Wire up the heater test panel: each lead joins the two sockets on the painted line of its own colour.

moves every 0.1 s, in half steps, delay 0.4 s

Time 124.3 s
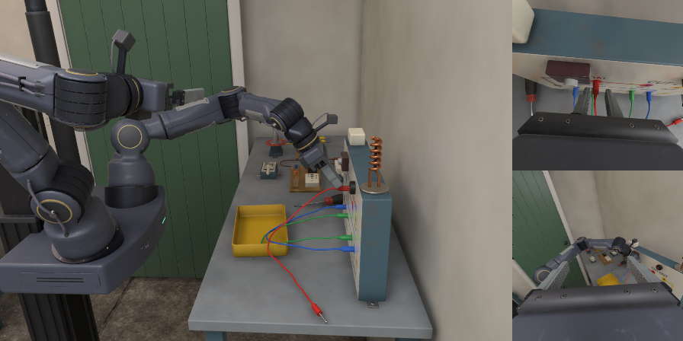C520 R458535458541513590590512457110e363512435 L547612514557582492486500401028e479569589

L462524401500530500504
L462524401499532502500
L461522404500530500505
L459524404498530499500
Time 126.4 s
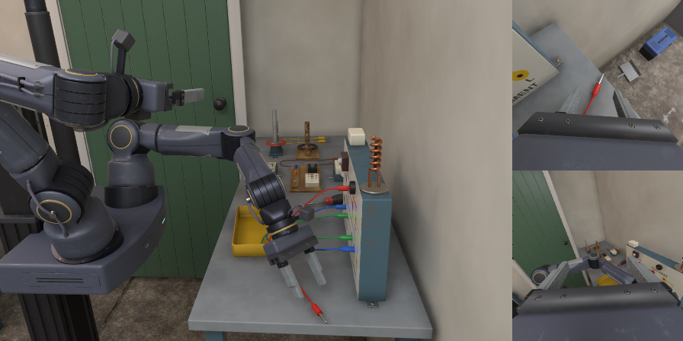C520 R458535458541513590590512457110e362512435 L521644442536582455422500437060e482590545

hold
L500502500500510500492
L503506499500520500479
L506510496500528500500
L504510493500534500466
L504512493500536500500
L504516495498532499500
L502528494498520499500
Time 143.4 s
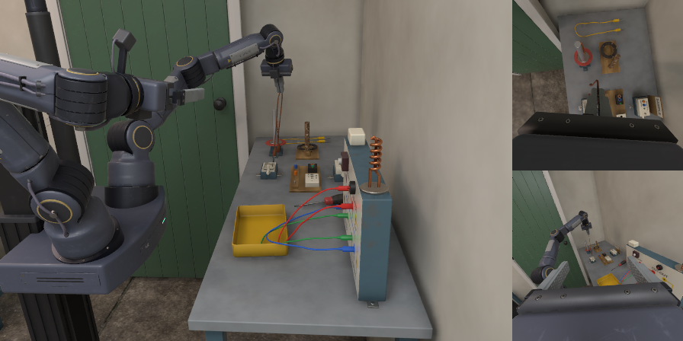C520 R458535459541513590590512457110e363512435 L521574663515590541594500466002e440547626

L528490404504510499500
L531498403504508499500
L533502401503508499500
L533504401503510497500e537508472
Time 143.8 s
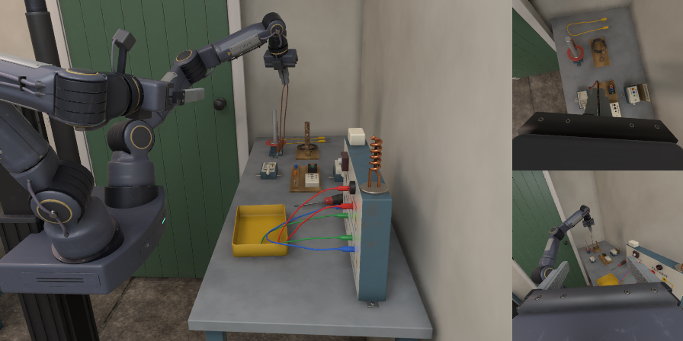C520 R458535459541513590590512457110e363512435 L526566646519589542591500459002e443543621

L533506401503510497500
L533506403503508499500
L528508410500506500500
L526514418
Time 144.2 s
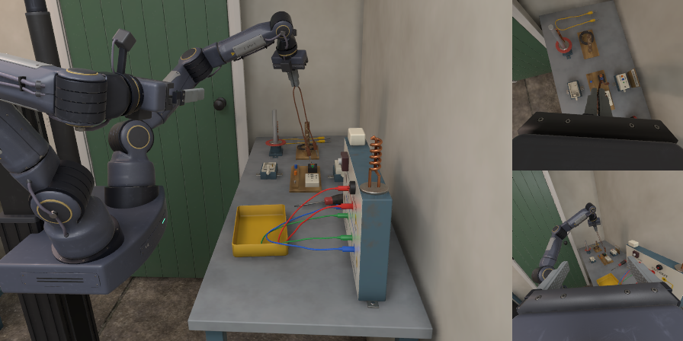C520 R458535459541513590590512457110e363513435 L534566625522588543589500454002e450543615

L522520427
L519524437501500498500
L515528450
L512528460
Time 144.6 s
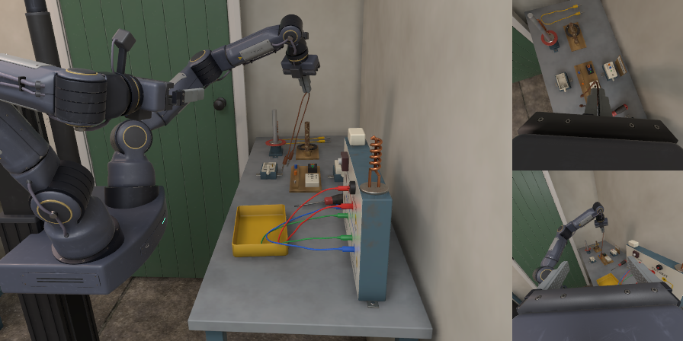C520 R458535458541513590590512457110e362513435 L541568605525587543586500449002e459544606

L508524469
L505518479
L502508488
hold
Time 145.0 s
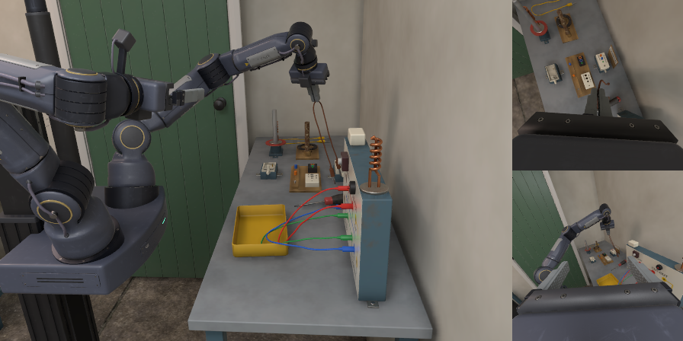C520 R458535458541513590590512457110e362513435 L546574592526587543586500449002e464547600

hold
hold
hold
hold
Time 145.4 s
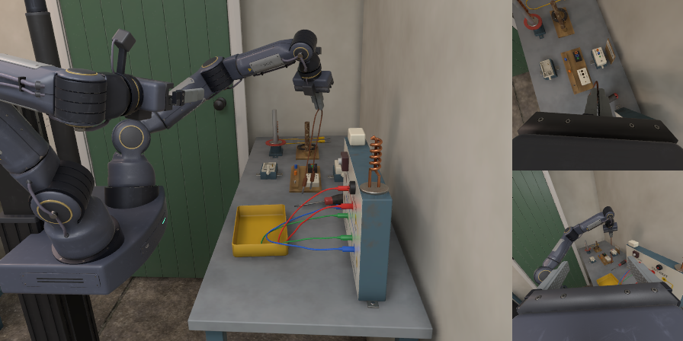C520 R458535458541513590590512457110e362513435 L547578588526587543586500449002e466548599

L499498504
hold
L497500503
hold
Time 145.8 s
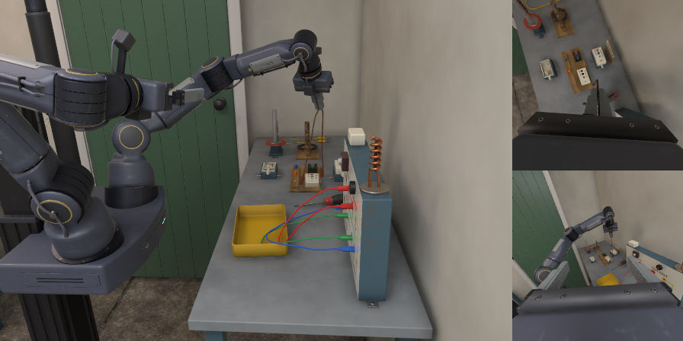C520 R458535458541513590590512457110e362513435 L547578588526587543586500449002e466548599

hold
hold
hold
L498498499
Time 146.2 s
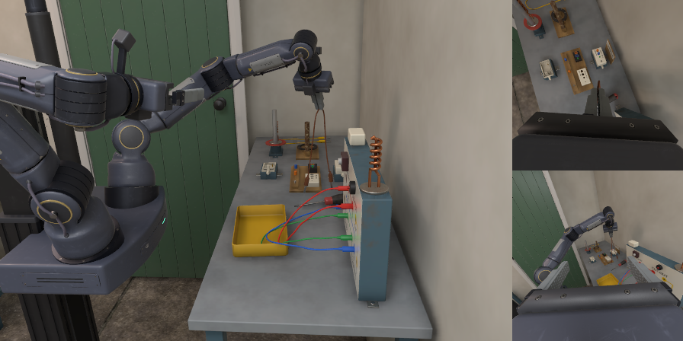C520 R458535458541513590590512457110e362513435 L547578588526587543586500449002e466548599

hold
hold
hold
hold
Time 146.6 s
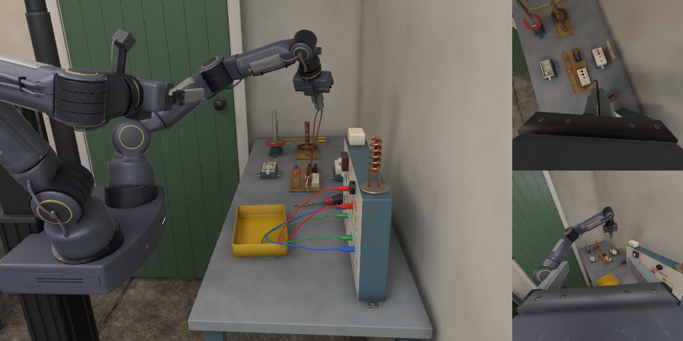C520 R458535458541513590590512457110e362513435 L547578588526587543586500449002e466548599

hold
hold
hold
hold
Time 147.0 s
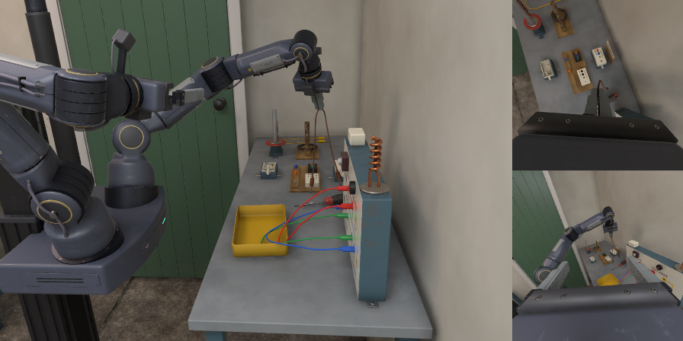C520 R458535458541513590590512457110e362513435 L547578588526587543586500449002e466548599

hold
hold
hold
hold
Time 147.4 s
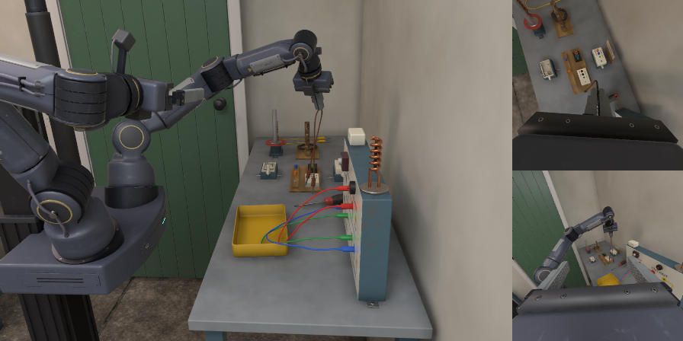C520 R458535458541513590590512457110e362513435 L547578588526587543586500449002e466548599

hold
hold
hold
hold
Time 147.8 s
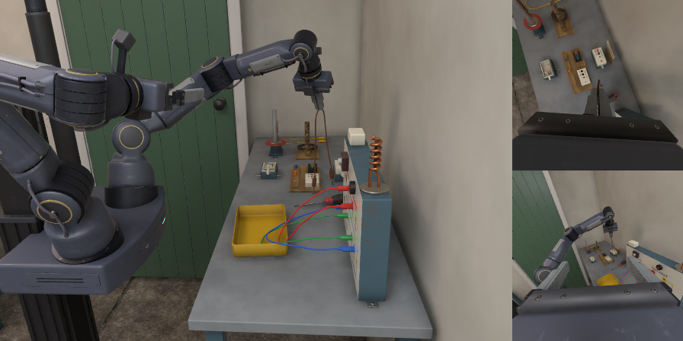C520 R458535458541513590590512457110e362513435 L547578588526587543586500449002e466548599

hold
hold
hold
hold
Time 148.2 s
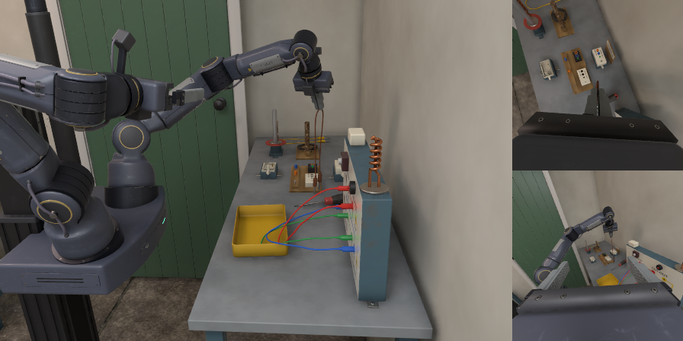C520 R458535458541513590590512457110e362513435 L547578588526587543586500449002e466548599

hold
hold
hold
hold
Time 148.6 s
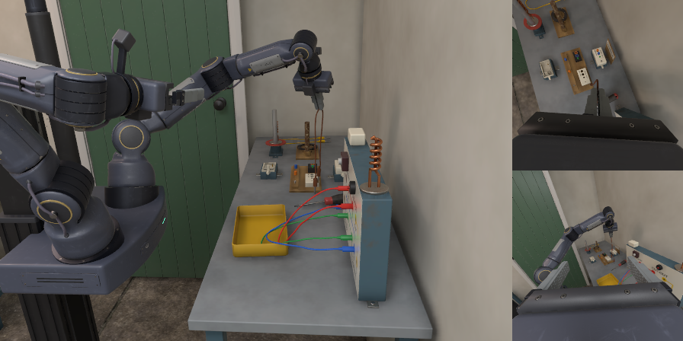C520 R458535458541513590590512457110e362513435 L547578588526587543586500449002e466548599

hold
hold
hold
hold
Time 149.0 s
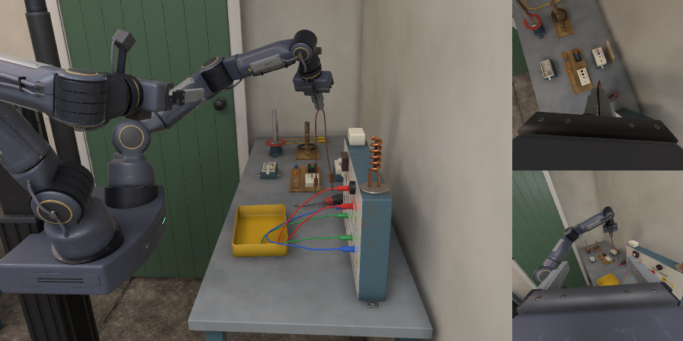C520 R458535458541513590590512457110e362513435 L547578588526587543586500449002e466548599

hold
hold
hold
hold
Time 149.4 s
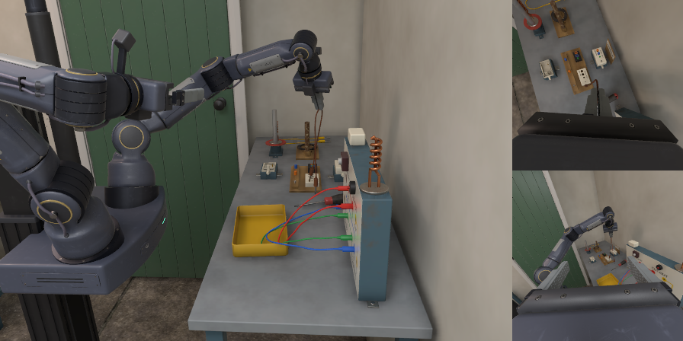C520 R458535458541513590590512457110e362513435 L547578588526587543586500449002e466548599

hold
hold
hold
hold
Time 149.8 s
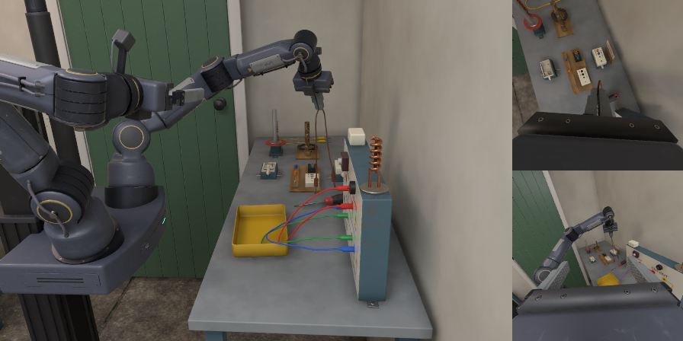C520 R458535458541513590590512457110e362513435 L547578588526587543586500449002e466548599

hold
hold
hold
hold
